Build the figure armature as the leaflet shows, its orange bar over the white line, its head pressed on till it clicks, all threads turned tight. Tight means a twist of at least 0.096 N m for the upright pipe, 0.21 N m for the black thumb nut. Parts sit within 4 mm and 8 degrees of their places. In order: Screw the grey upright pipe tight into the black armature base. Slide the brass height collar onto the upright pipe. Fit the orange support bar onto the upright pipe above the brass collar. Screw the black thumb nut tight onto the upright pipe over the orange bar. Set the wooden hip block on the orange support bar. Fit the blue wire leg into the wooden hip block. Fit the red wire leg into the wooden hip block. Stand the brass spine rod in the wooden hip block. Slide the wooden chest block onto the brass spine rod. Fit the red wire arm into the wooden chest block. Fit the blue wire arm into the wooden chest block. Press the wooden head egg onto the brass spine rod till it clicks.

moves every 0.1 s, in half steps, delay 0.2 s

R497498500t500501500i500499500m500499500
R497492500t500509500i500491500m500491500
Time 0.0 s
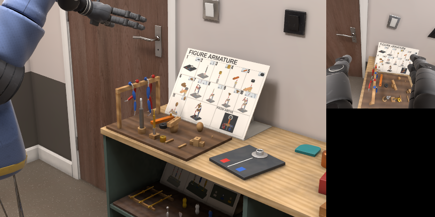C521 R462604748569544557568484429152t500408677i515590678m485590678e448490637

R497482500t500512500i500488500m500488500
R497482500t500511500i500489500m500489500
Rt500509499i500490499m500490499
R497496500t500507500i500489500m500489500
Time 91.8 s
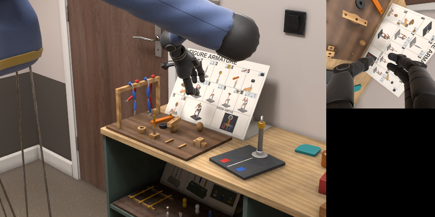C521 R527659722536579550511444582036t500470677i515529678m485529679e541576572

R438542576450450500500
R441550573452452507500
R443562568452454512500e455480665
R445570563454456516500e454452669
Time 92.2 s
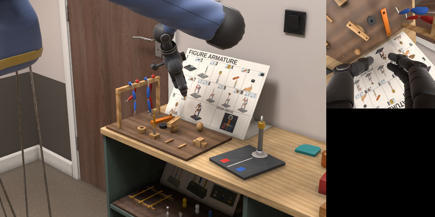C521 R514667738523592533475473593037t500470677i515529678m485529679e537577606

R456570555462460516500e448452655
R464568546469466515500e439478627
R474560530478476512500e440508592
R482548519486486509500
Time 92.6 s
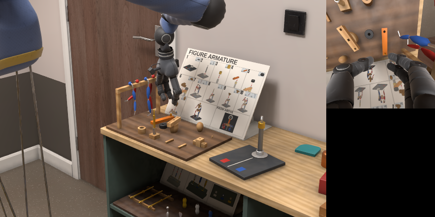C521 R503684752504600506446497584036t500470677i515529678m485529679e525570645

R490534507493494504500
R496520501499498501500
R497506500
R497500500
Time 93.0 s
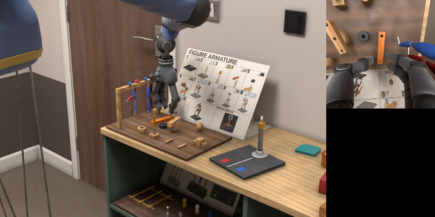C521 R500692754500600500440500580036t500470677i515529678m485529678e518572652

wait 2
R497498500
hold
Rm500501499
hold
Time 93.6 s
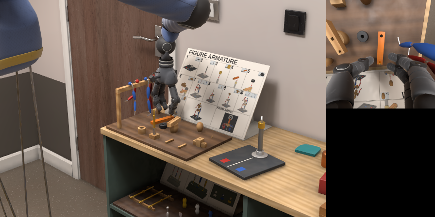C521 R500693754500600500441499580036t500470677i515529678m485528678e518573652

R497500500t500505500i500496500m500496500
R499516499t500504499i500497500m500498500
R499534499t500512496i500491498m500491498
R500538497t500519493i500485495m500484495
R500532497t500499501i500499500m500499500
R499520499t500493503m500504502
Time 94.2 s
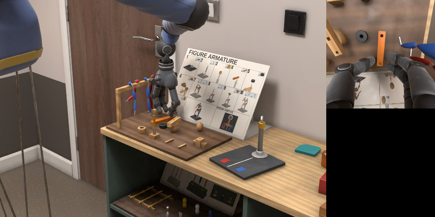C521 R500697754499600500441500580027t500475676i515525678m485525678e517575653

R496510499t500488504i500508503m500509503
R496508499t500493503
Rm500503501
Rt500495502m500503501
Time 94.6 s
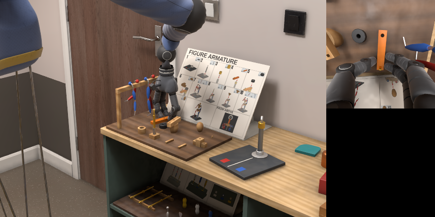C521 R501701754500600500441500580022t500477675i515522677m485522677e515577653

Ri500503501
R499504499t500494502
R499500499i500504501m500503501
R499496499i500504502
R497496497t500494502m500502501
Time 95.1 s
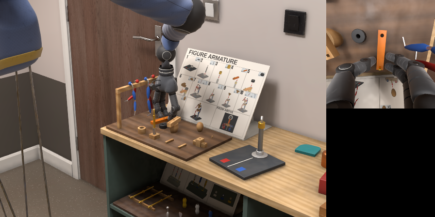C521 R501701754500600500441500580025t500476676i515523678m485524678e515577654

R497496497
Rm500499500
hold
Rt500505500i500495500m500495500
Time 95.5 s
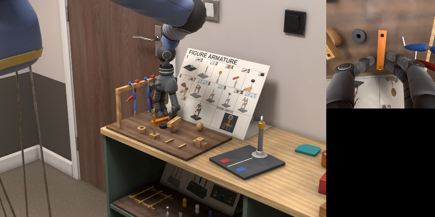C521 R501701754500600500441500580031t500472678i515526679m485526679e515577653

Rt500507499i500493499m500494499
Rt500508499i500493499m500494500
Rt500508499i500493499m500494500
Rt500506500i500494500m500495500
Rt500501500i500499500m500499500
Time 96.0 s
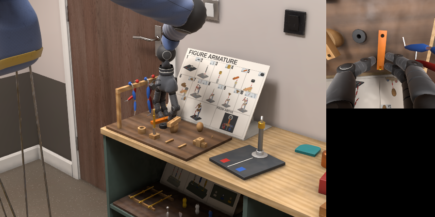C521 R501701754500600500441500580021t500477677i515520678m485520678e515577653

Rt500504498i500497498m500497498
Rt500507497i500495498m500495498
Rt500508497i500494498m500494498
hold
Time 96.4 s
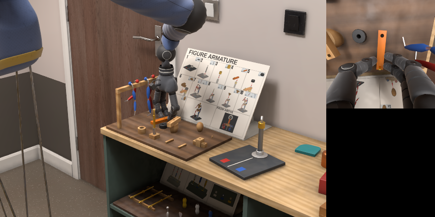C521 R501701754500600500441500580016t500480677i515518678m485518678e515577653

hold
R497486500
R499474499
R499466499
R497468500
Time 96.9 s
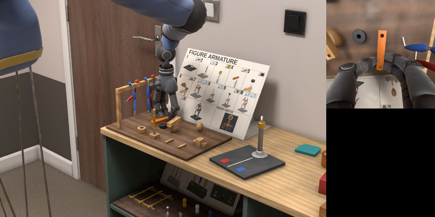C521 R501700754500600500441500580016t500480677i515518678m485518678e516576653

R497474500
R497480500
hold
R497494500
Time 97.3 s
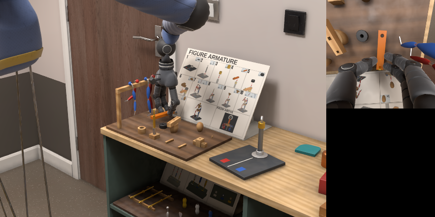C521 R501695754500600500441500580016t500480677i515518678m485518678e518574652

hold
hold
hold
R516486504500494500500
R533476506500488500500
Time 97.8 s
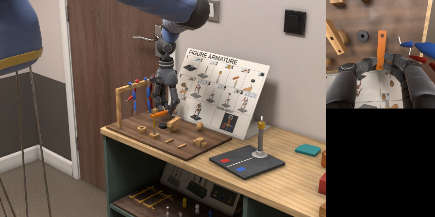C521 R501694754500600500441500580016t500480677i515518678m485518678e518574652

R541458495500478500500
R536442477500468500500e538440487
R534426455500456500500e556418471
R533414440500448500500e560422455
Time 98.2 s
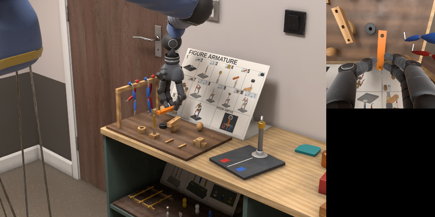C521 R507688754500600500432499573016t500480677i515518678m485518678e520570652

R533416429499442501500e560418446
R535420426499438501500e556408448
R538428423497434500500e550418440
R539434419497430500500e545436430
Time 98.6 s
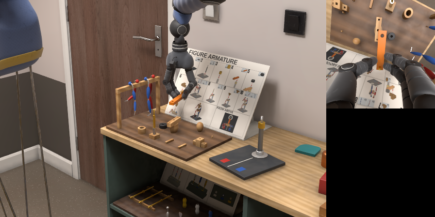C521 R515672741500600501409499542016t500480677i515518678m485518678e533553641

R541446414497428500500e541450426
R542456413497426500500e537456421
R542468413499426501500e532460423
R544476414499426501500
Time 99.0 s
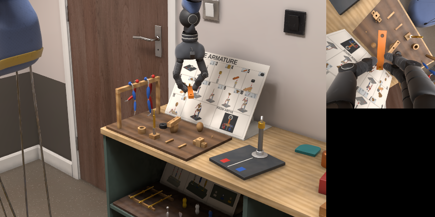C521 R524660724500600501400500492016t500480677i515518678m485518678e544538626

R544486414497426500500
R544488414499426499500
R542494416499426499500
R545498413499426499500
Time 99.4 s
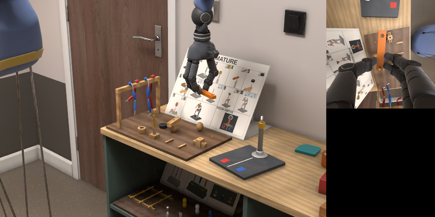C521 R533656706500600500418500442016t500480677i515518678m485518678e550530609

R544502414499426501500e511480428
R542504413499426501500e510488423
R542502416500426500500e507496421
R544504414499426499500
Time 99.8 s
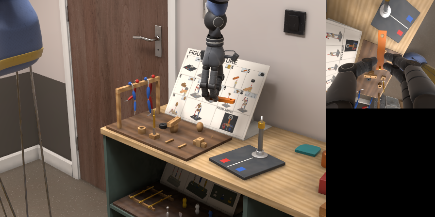C521 R543656688499600500460500408016t500480677i515518678m485518678e553525592

R545498416499426499500
R542500416500426500500
R542492419501428499500
R544492423501432499500
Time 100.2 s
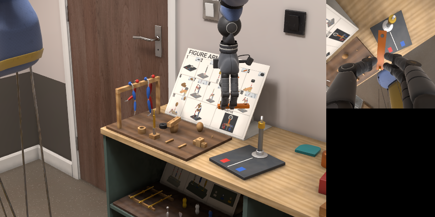C521 R552658670499600500513500401016t500480677i515518678m485518678e554523575

R537496438499444499500e495490448
R530504457499458499500e497492472
R521512478500474500500
R513516490500486500500
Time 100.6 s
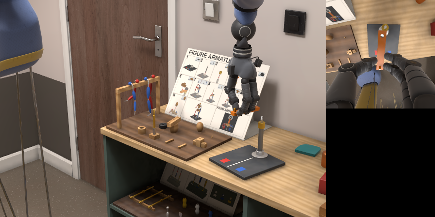C521 R561657656499600500555501416016t500480677i515518678m485518678e553521560

R503514497
R500506500
R497500500
hold
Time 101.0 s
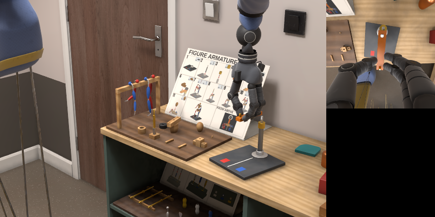C521 R564661654499600500562501422016t500480677i515518678m485518678e553521559

hold
hold
hold
hold
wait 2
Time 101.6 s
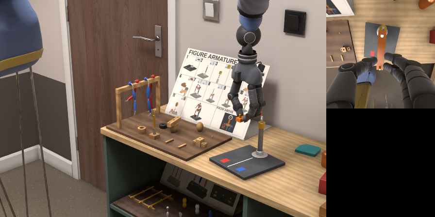C521 R564661654499600500562501422016t500480677i515518678m485518678e553521559

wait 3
R509498508
R522498515
R522502515
R513506510499498499500
R503510503
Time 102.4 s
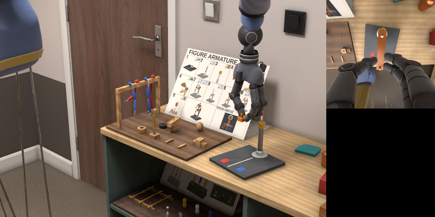C521 R566661655499600500562501422016t500480677i515518678m485518678e553521561

R497508500
R496506499
R497502500
R497500500
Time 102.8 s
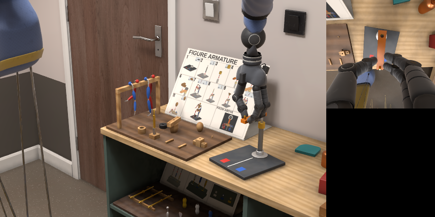C521 R568664657499600500563500422016t500480677i515518678m485518678e553522564

hold
hold
hold
hold
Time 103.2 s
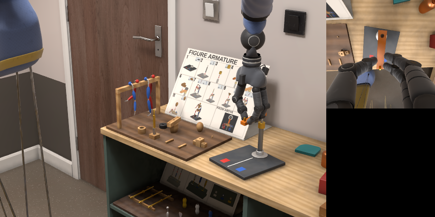C521 R568665656500600500563500422015t500480677i515518678m485518678e553523564

R497488500
R494478497
R487476493
R480480486
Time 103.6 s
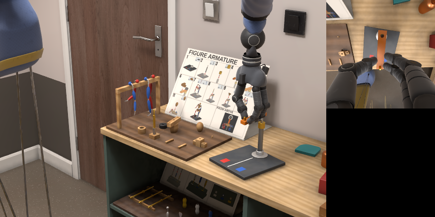C521 R568663657500600500563500422015t500480677i515518678m485518678e553522563

R477486486i500494497
R481494488501502501500t500504499i500496499m500496499
R484500493
R493502496500500500500t500500502i500499502m500498501
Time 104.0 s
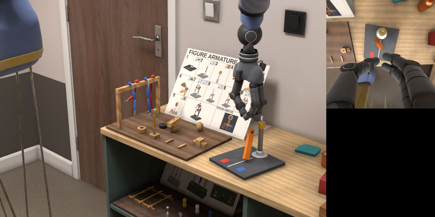C521 R565660654500600500563501422003t500487674i515513676m485513677e553521559

Rt500500503i500499502m500498502
Rt500501502i500498501
Rt500504500i500496500m500496500
R496496499t500501500i500499500m500499500
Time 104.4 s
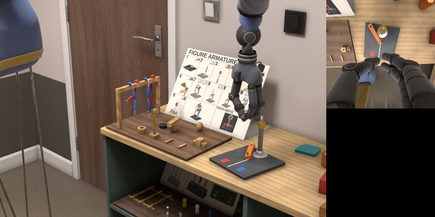C521 R564661654499600500563501422002t500487677i515512678m485511678e553522559

Rt500504498i500497499m500497498
R499498504500510500500i500499499m500498499
R503502514500536500500t500496500i500504500m500504500
R506504523497560500500t500486501i500513501m500513501
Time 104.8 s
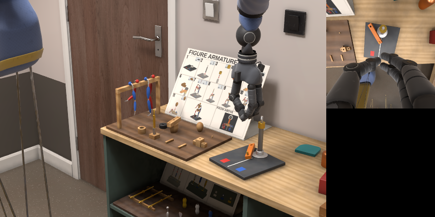C521 R564661654499600500562501422000t500491676i515509678m485508677e553522559

R506502528497570500500t500483501i500516501m500517501
R506498528497570500500
R506496525499570499500t500493500e502512532
R506492525499570499500e502508532
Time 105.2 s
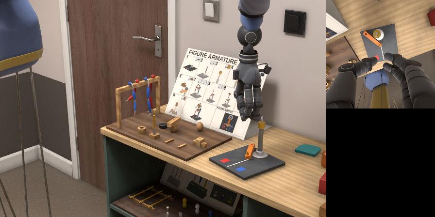C521 R566662658499600499524499403020t500478676i515520678m485520678e553524563

R506492525499570499500
R506492525499570499500
R506494528499570499500
R506496528497570497500
